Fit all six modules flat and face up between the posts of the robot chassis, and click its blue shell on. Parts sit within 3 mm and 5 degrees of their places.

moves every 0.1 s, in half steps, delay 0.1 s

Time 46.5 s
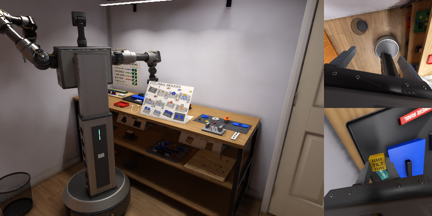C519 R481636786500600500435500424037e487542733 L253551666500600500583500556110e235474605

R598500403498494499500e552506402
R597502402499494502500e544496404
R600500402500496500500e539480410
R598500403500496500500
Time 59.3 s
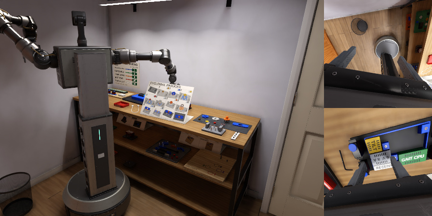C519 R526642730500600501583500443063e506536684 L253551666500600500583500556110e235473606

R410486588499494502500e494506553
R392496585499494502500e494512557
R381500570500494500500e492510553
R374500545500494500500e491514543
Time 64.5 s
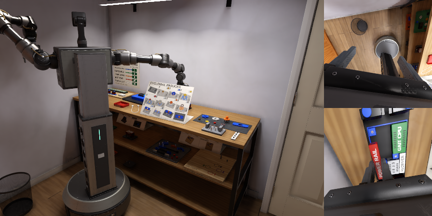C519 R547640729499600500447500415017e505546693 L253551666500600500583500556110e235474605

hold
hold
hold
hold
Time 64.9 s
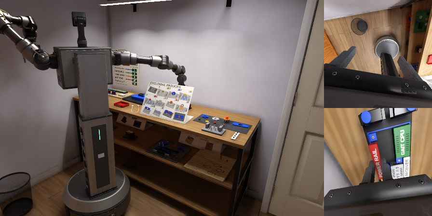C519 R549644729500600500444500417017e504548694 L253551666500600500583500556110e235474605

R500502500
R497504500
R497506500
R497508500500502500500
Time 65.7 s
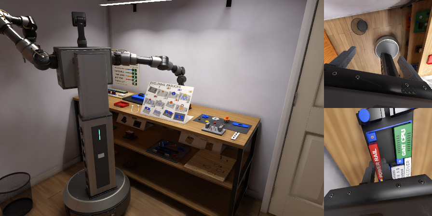C519 R549646729500600500443500418017e504550695 L253551666500600500583500556110e235474605

R500510500
R500510500
R500510500
R500512500
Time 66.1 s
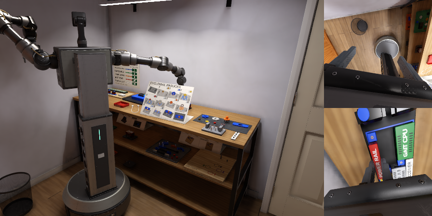C519 R549648729500600500443500418017e503551696 L253551666500600500583500556110e235474605

R501510498
R500510500
R500510500
R500508500
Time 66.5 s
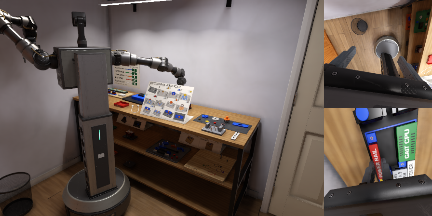C519 R549651729500600500443500418017e503553697 L253551666500600500583500556110e235474605

R500504500500500500515
R500502500500500500506
hold
hold
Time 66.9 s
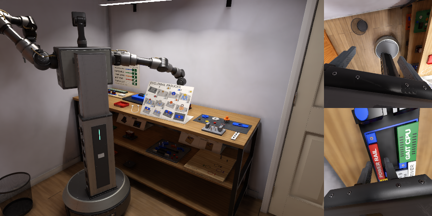C519 R549652729500600500443500418032e503554697 L253551666500600500583500556110e235474605

hold
hold
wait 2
R497474500
R494450505500502500500
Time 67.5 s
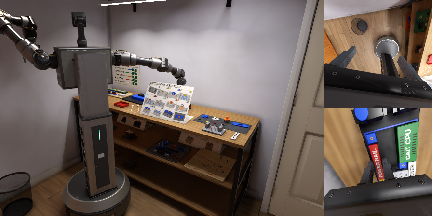C519 R549651729500600500443500418023e503554697 L253551666500600500583500556110e235474605

R475440521500512500500
R451448541500524500540
R423464570500536500540
R406478590500544500540e496486519
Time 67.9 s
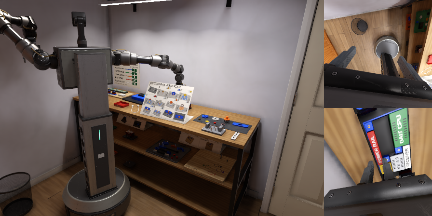C519 R542641734501600500435501424027e504547693 L253551666500600500583500556110e236474605

R395492602502550501540e494490543
R392498600499552502540e487490560
R389500600500552503540e482496566
R392498600500552500532e475490576
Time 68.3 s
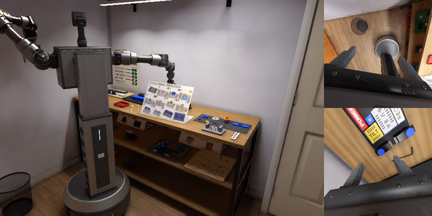C519 R522639754501600500414501450085e503545700 L253551666500600500583500556110e235474605

R393500598500554500500
R393500598500552500500
R394500601502552501500
R392498603502552501500
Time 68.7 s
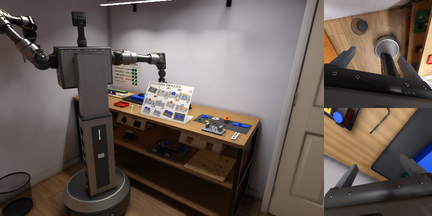C519 R501639773501600500402501483110e497544716 L253551666500600500583500556110e235474605

R395498599502552501500
R395498595499550502500
R405502589500546500500
R415506577500542500500
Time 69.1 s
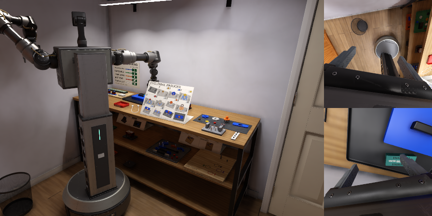C519 R480639792500600500402500517110e485543735 L253551666500600500583500556110e235474605

R437510558502532501500
R457514540502522501500
R478510521
R490504507500504500500
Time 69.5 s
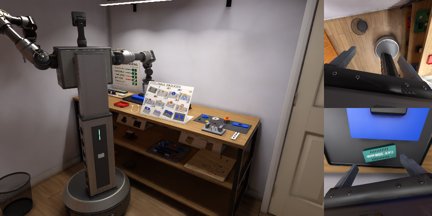C519 R468641802501600500407501537110e473543748 L253551666500600500583500556110e235474605

hold
hold
hold
R502520501
R502538501500502500500
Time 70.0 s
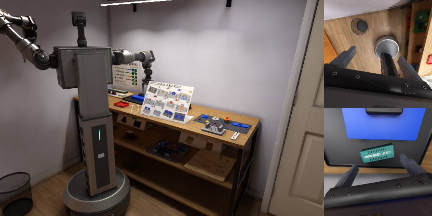C519 R467642803501600500407501538110e472543749 L253551666500600500583500556110e235474605

R501548498
R500542500
R500528500
R500512500
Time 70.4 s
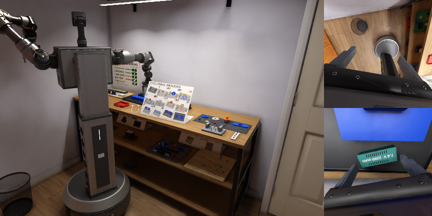C519 R468650803501600499408501539110e469547751 L253551666500600500583500556110e235474605

R500502500
hold
R500500500500500500476
hold
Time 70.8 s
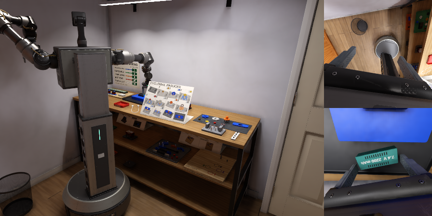C519 R468651803500600500408501538110e468548751 L253551666500600500583500556110e235474605

hold
hold
hold
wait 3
R501472498
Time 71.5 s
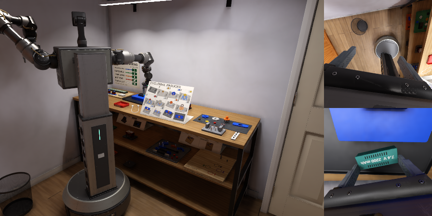C519 R468651803500600500408501538098e468548751 L253551666500600500583500556110e235474605

R502446497
R509426491
R519426477
R546442449500504500500
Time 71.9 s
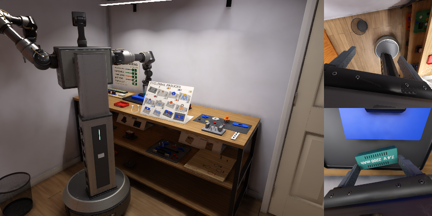C519 R468643803501600500408501538098e472544749 L253551666500600500583500556110e235474605

R575462423500506500500
R596482404499508502500
R603492397499506502500
R603498394500506500500
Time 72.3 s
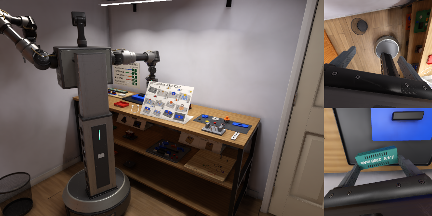C519 R481634790501600500409500541098e486542734 L253551666500600500583500556110e235474605

R602500396500508500500
R602498396500508500500
R603498394500508500500
R604498395498508499500
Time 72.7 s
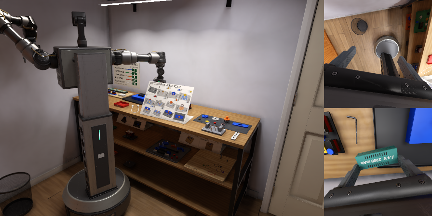C519 R502634770500600500411500546098e498542714 L253551666500600500583500556110e235474605

R605500393498508499500
R603500397500508500500
R604500395500508500500
R604500395500508500500
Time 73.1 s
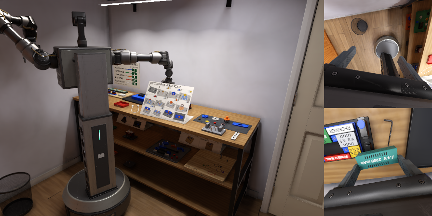C519 R522634749500600500414500550098e504540697 L253551666500600500583500556110e235474605

R600504397500506497500
R593512404500506497500e506514465
R579522421498506499500e500532486
R552534448e498536503
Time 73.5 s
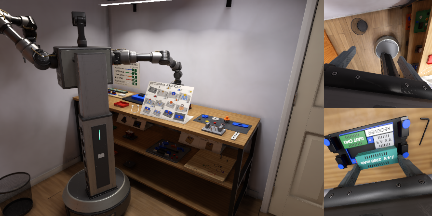C519 R543635729501600500416500554098e506539688 L253551666500600500583500556110e235474605

R530538472e497532510
R511524491e498516506 Le500498500
hold
R498498499
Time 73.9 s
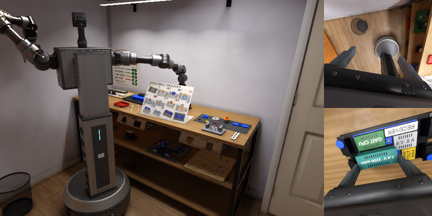C519 R550642722500600499417501556098e505546689 L253551666500600500583500556110e236474605

hold
hold
R500502500
R500504500502502501500
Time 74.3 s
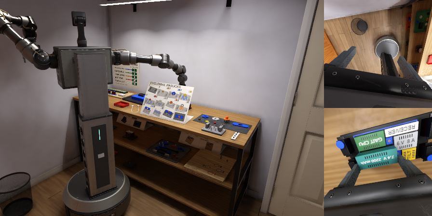C519 R550642722501600499417501556098e505545689 L253551666500600500583500556110e235474605

R500506500
R498508499
R498510499
R500510500
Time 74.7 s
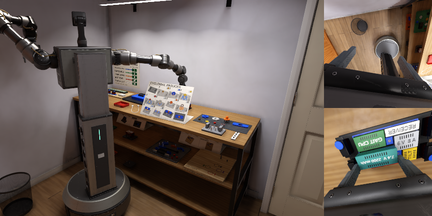C519 R550643722500600500417500556098e505547689 L253551666500600500583500556110e235474605

R500508500
R500508500
R500508500
R500510500
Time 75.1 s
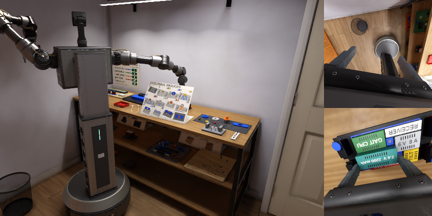C519 R550646722500600500417500556098e505548690 L253551666500600500583500556110e235474605

R498510499
R498510499
R500508500
R500508500
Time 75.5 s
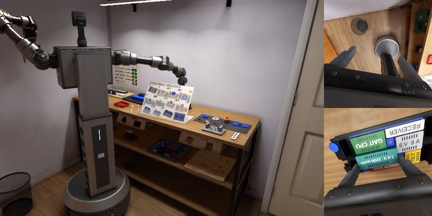C519 R550648722500600500417500556098e505550690 L253551666500600500583500556110e235474605

R500508500
R500508500
hold
hold
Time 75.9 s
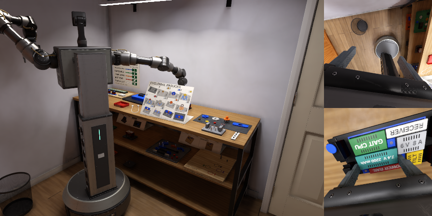C519 R550650722500600500417500556098e504551691 L253551666500600500583500556110e235474605

hold
R500500500500500500514
R500500500500500500505
hold
hold
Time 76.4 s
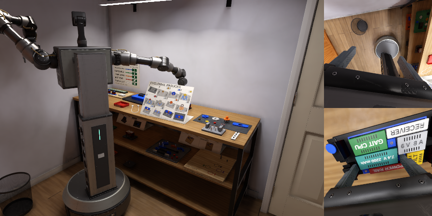C519 R550650722500600500417500556110e504551691 L253551666500600500583500556110e235474605

hold
hold
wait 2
R500476500
R496452502500498500500
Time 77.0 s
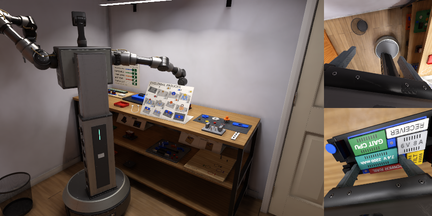C519 R550650722500600500417500556103e504551691 L253551666500600500583500556110e235474605

R477440511500490500500
R454444524500482500460
R424458544500468500460
R401474560500456500460
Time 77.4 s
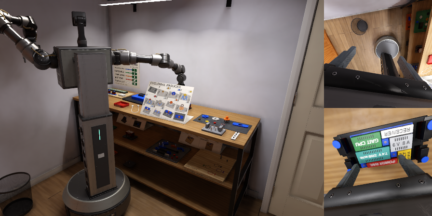C519 R546640724500600500414500551103e506543686 L253551666500600500583500556110e235474605

R386488571500450500460
R381496574500448500460
R379500573499446502469
R378500575500446503500
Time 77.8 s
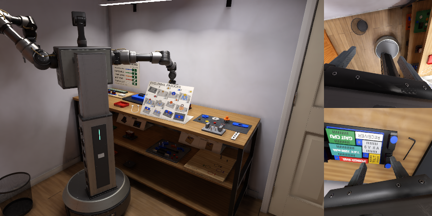C519 R525636737501600500402501522056e506538686 L253551666500600500583500556110e235474605

R380500572500448503500
R379500573500448500500
R380500572500446500500e484512574
R379500573500446500500
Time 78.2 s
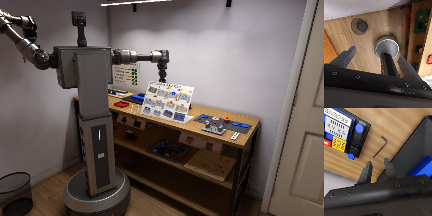C519 R501637751501600500401501486032e504537698 L253551666500600500583500556110e235474605

R381498574499448502500
R382498573499448502500
R382500573502448501500
R381500570500448500500
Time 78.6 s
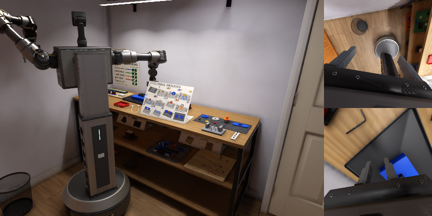C519 R478636765501600500413500451032e498539715 L253551666500600500583500556110e235474605

R392500565500452500500
R408498557500458500500
R430500543500468500500
R449500530500478500500
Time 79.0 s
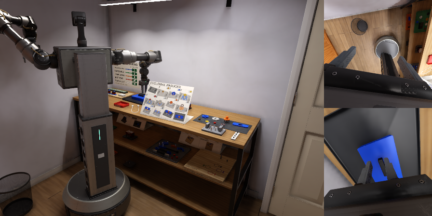C519 R456637778501600500433500426032e487541733 L253551666500600500583500556110e235474605

R471500516502488501500
hold
hold
hold
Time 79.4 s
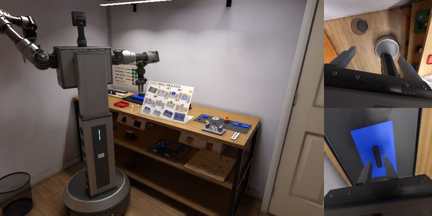C519 R449637782500600501441501419032e483542738 L253551666500600500583500556110e235474605

hold
R500522503
R500544503500502500500
R500550503
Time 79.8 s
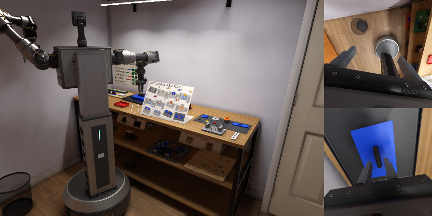C519 R449638782500600501441501419032e483543738 L253551666500600500583500556110e235474605

R500542503500502500500
R500526500
R501512498
hold
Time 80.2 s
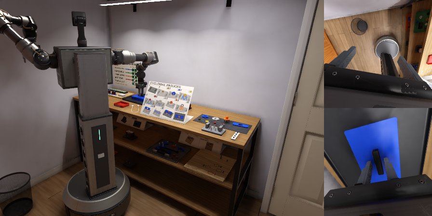C519 R450646782500600500440500420032e480545741 L253551666500600500583500556110e235474605

R500500500
R500500500500500500475
hold
hold
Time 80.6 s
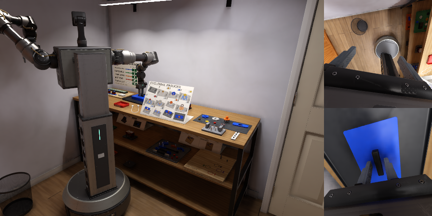C519 R450647782500600500440500420031e480545741 L253551666500600500583500556110e235474605

hold
hold
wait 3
R500474500
R501448498
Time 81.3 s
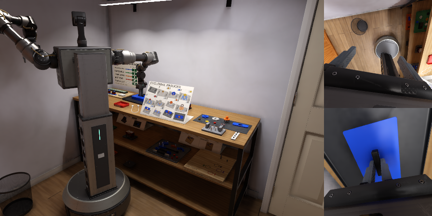C519 R450647782500600500440500420015e480545741 L253551666500600500583500556110e235474605

R506430495
R520430485
R552442466
R581460445e555488423
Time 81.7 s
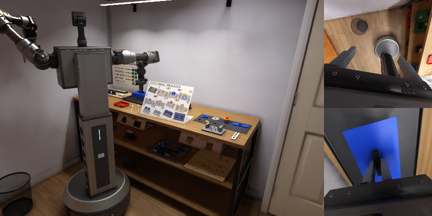C519 R451635781500600501440501420015e484542736 L253551666500600500583500556110e235474605

R603480428500498500500e561494404
R613492421e562488396
R617498419e550480396 Le496496502
R619498420498498499500e543476398
